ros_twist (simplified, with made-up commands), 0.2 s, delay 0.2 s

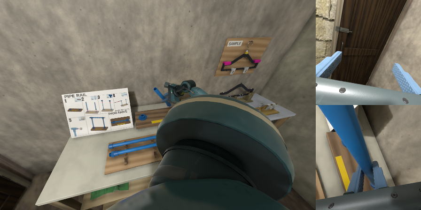R 337 -613 1051, 72 -12 -68, 43 -70 58, 20. L 430 471 1386, 98 18 -7, 19 -98 11, 110. Base. Head -60 37. Camera 73 -75 1442, 40 -70 -60, -87 -50 0

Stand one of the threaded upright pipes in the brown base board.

right_twist: {linear: {x: -0.099, y: -0.198, z: 0.029}, angular: {x: 1.01, y: -0.14, z: -0.18}}
right_gripper: {position: 0.000}
left_twist: {linear: {x: 0.000, y: 0.000, z: 0.000}, angular: {x: 0.00, y: 0.00, z: 0.00}}
left_gripper: {position: 0.110}
cmd_vel: {linear: {x: 0.000, y: 0.000}, angular: {z: 0.00}}
head: {pan: 0.00, tilt: 0.00}
